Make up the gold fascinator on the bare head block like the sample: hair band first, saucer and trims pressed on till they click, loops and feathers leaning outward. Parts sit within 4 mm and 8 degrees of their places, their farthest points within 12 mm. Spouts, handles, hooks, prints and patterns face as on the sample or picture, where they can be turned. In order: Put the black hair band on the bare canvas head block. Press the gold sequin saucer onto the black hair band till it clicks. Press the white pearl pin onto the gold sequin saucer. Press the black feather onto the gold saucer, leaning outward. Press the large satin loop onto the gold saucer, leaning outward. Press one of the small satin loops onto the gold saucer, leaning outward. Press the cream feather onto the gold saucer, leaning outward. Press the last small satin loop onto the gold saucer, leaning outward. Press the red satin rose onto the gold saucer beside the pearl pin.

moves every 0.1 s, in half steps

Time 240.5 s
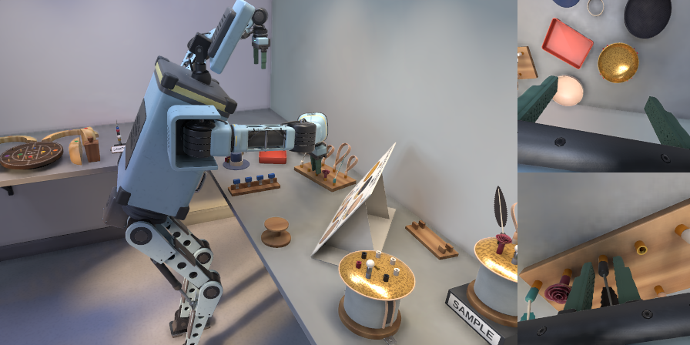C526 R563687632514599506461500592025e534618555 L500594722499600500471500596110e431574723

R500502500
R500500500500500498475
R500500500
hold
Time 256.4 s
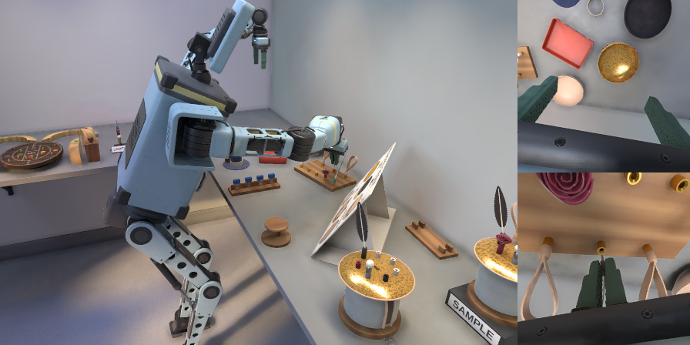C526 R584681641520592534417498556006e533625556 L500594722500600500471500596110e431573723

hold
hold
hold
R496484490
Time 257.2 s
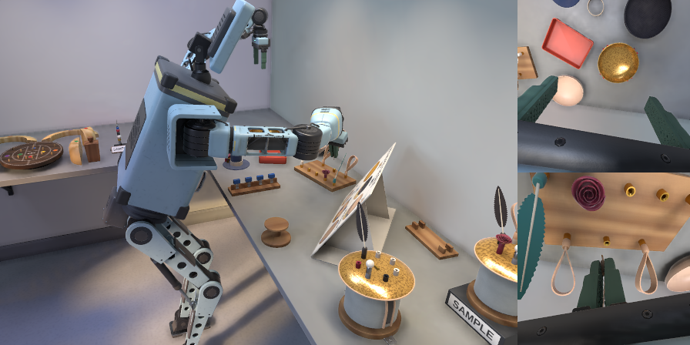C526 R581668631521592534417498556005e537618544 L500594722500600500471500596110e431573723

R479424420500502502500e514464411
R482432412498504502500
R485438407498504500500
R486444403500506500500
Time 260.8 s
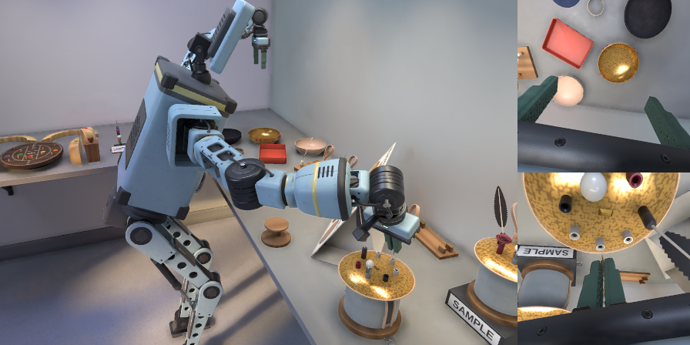C526 R582647441532590528433501574005e494609454 L500594722500600500471500596110e431574723

R499506496
hold
hold
R500506500
R500514500
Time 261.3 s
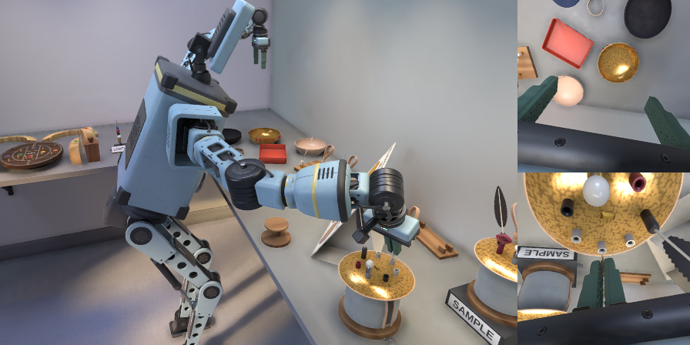C526 R582648441532591528433501574005e494609454 L500594722499600500471500596110e431574723

R500516500500502500500
R500514500
R500514500
R500516500
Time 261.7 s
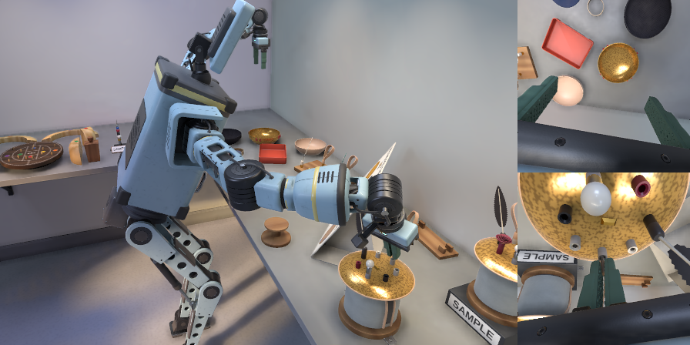C526 R583651441533590528433501574005e493610454 L500594722500600500471500596110e431573723

R500520500
R500522502
R498524502
R498530502
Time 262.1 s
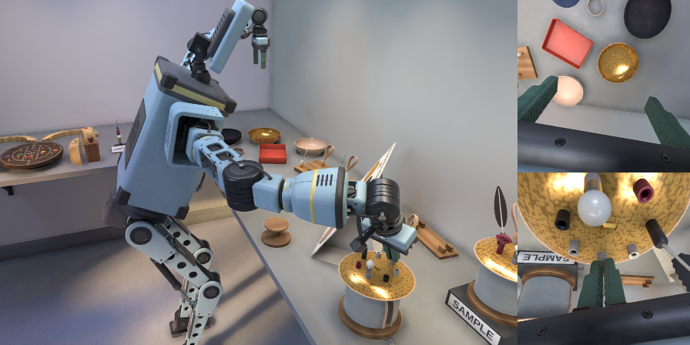C526 R583653441535590528434502575005e492610453 L500594722500600500471500596110e431573723

R498536502
R499540504
R499540504
hold
hold
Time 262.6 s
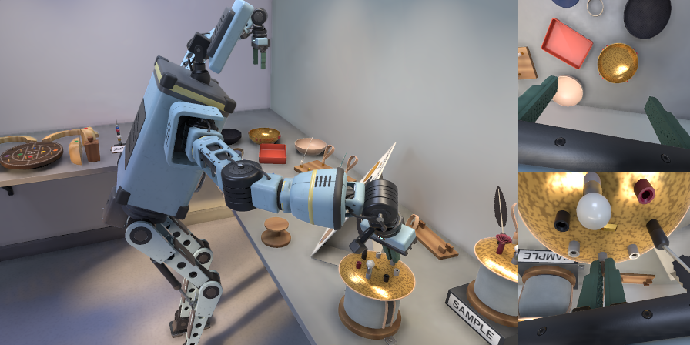C526 R583653441536589528434503575005e492610453 L499594722500600500471500596110e431574723

R498528502
R498516500
R498506500
R496498501
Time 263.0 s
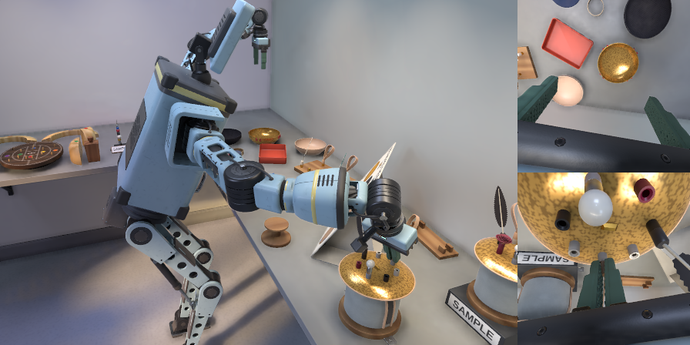C526 R583654441533590528433501575005e493610454 L500594722499600500471500596110e431574723

hold
hold
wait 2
R500502500
R500504500500500502514
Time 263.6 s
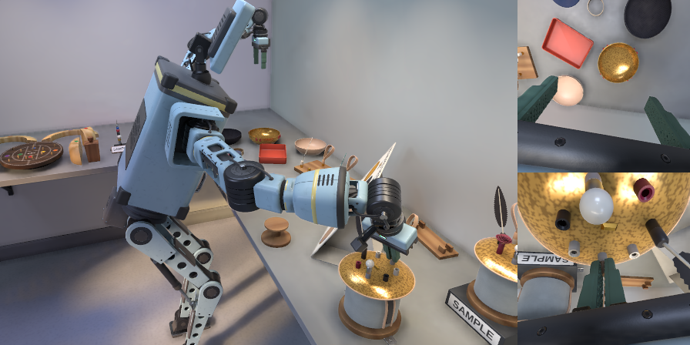C526 R583653441533590528433501574005e493610454 L500594722500600500471500596110e431573723

hold
hold
hold
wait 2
R497486496
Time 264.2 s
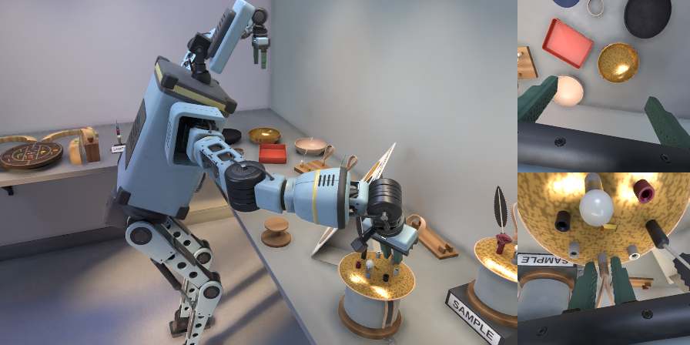C526 R582654441532591528433501574019e493610454 L500594722500600500471500596110e431573723

R495470493
R490456487
R488442486498500500500
R482424489
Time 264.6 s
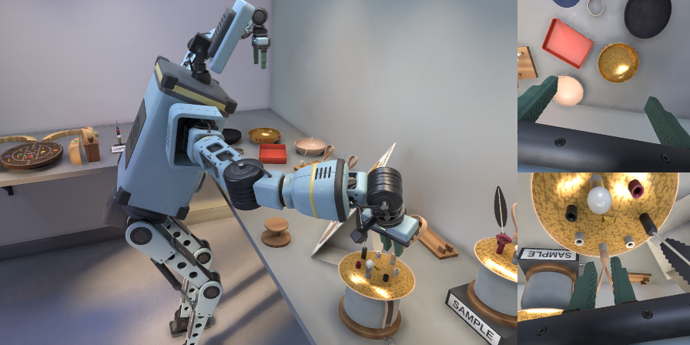C526 R581645439532591528433501574019e493609454 L500594722499600500471500596110e431573723

R480412499498502502500
R479412518497504505500
R482420541495506505500
R484440567493506505500
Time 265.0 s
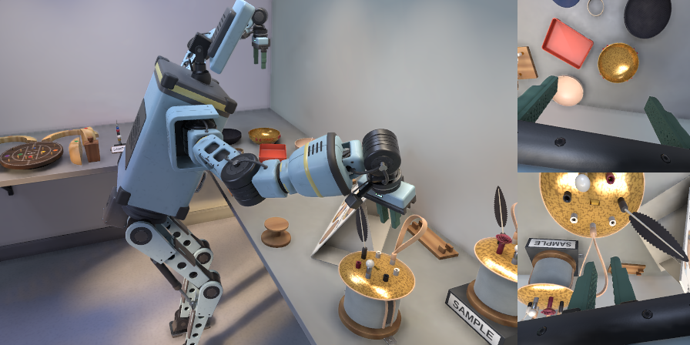C526 R576626442531592525435501576019e493606454 L500594722499600500471500596110e431573723

R488460587495508507500
R492482599495508509500
R496496604495508509500
R497502608497506509500
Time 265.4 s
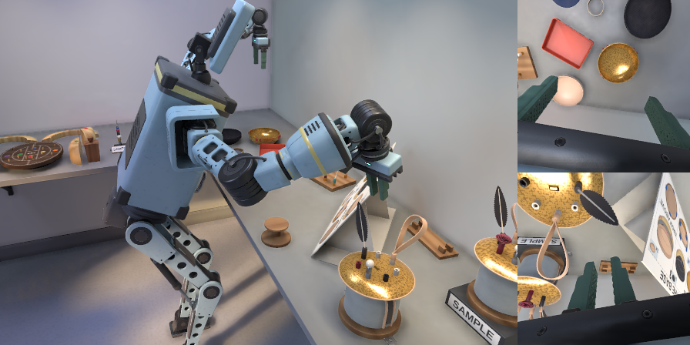C526 R575621463527594519440501580019e492606453 L500594722499600500471500596110e431573723

R497504608497506507507
R495506606495508507500e522496511
R493506606495508509500e529494516
R491506607497508509500e535496519
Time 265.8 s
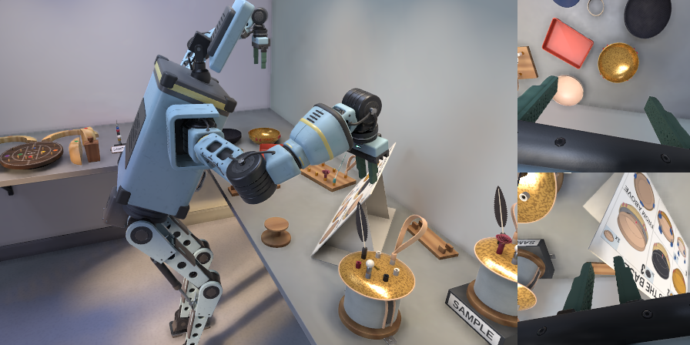C526 R574621486523596514445501583026e497606456 L500593722500600500471500596110e431573723

R490510605497508509500e542498524
R489506605497508507500
R487504605497508507500
R484506604495508509500
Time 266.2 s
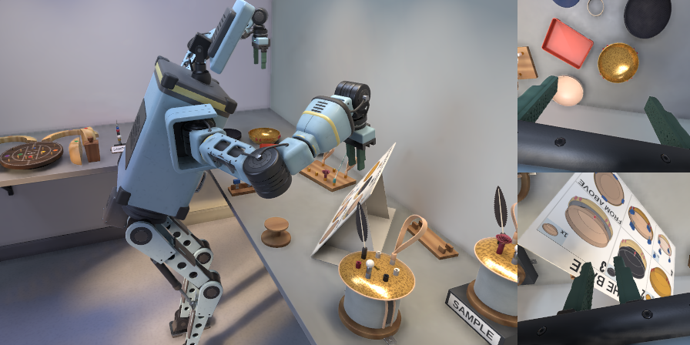C526 R571623509519598511450500587026e507605462 L500594722499600500471500596110e431573723

R484508604495508509500
R484512604497508509500
R484518602497508507500e549496551
R483530598497508507500e542486550
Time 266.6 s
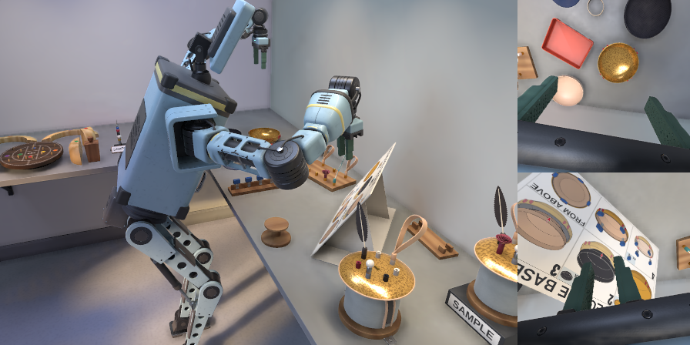C526 R568625532513599507455500589026e518605473 L500594722499600500471500596110e431573723

R487540595497506509500e538486549
R488556589499504506500
R492566578501504504500
R494578564
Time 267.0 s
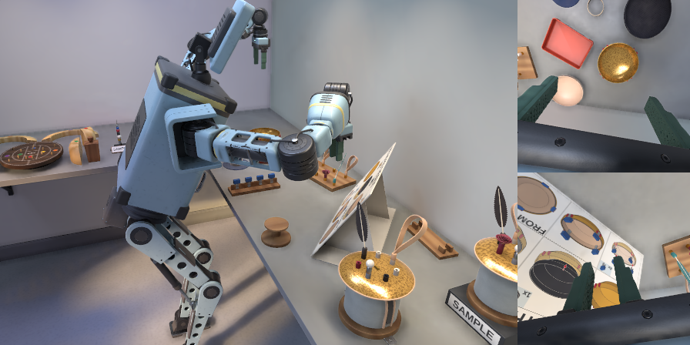C526 R565637552509599505459499591026e526605484 L500594722499600500471500596110e431574723

R498580551
R499564535
R499542518
R499520506
